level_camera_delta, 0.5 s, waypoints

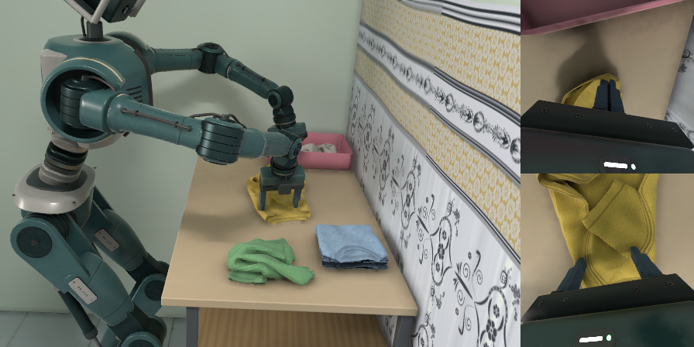R 89 625 1371, -1 94 35, 98 -6 18, 80. L 138 594 1615, 26 96 -6, 88 -26 -40, 2. Base. Camera 646, 2 37 93, 100 -6 0

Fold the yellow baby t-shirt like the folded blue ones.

R500502500500500500501 L516513507499487505498 B500500500
